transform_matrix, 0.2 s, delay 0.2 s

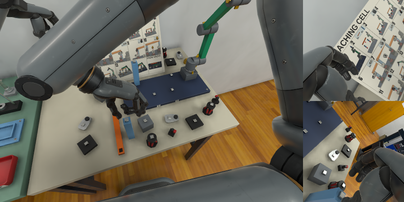R 345 12 166, -27 -3 -96, 8 -100 1, 42, tips 17 18 123, 26 76 124, 6 75 124, -13 41 66. L 633 226 253, 0 0 -100, -93 37 0, 45, tips 17 -16 123, 26 -78 124, 6 -77 125, -13 -40 66. Base. Head -11 54. Camera 122 -13 522, 57 -12 -81, -20 -98 0
right matrix: 0.960 0.079 -0.268 0.345 0.073 -0.997 -0.030 0.012 -0.269 0.009 -0.963 0.166; gripper: 0.042; thumb: 0.017 0.018 0.123; index: 0.026 0.076 0.124; middle: 0.006 0.075 0.124; ring: -0.013 0.041 0.066
left matrix: -0.367 -0.930 0.004 0.633 -0.930 0.367 -0.002 0.226 0.000 -0.004 -1.000 0.253; gripper: 0.045; thumb: 0.017 -0.016 0.123; index: 0.026 -0.078 0.124; middle: 0.006 -0.077 0.125; ring: -0.013 -0.040 0.066
base: 0.000 0.000 0.000
head: -0.199 0.947

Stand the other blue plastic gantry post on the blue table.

right matrix: 0.960 0.053 -0.275 0.339 0.051 -0.999 -0.013 0.019 -0.275 -0.002 -0.961 0.162; index: 0.026 0.075 0.124
left matrix: -0.369 -0.929 0.004 0.633 -0.929 0.369 0.000 0.225 -0.001 -0.004 -1.000 0.253; index: 0.026 -0.077 0.124; middle: 0.006 -0.077 0.124; ring: -0.013 -0.040 0.067
